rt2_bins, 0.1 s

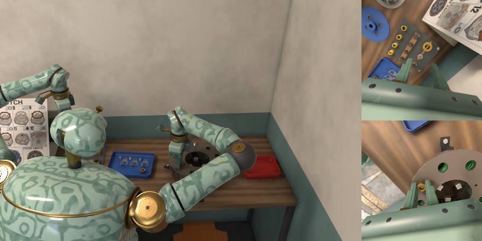R 484 -222 114, 0 0 -100, 100 -2 0, 18. L 502 269 200, 1 0 -100, 73 68 0, 44. Base. Camera -512 -495 991, 81 22 -55, 27 -96 2

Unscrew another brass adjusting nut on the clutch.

0 128 128 128 128 128 171 255 128 128 128 128 128 128 153 128 128 128
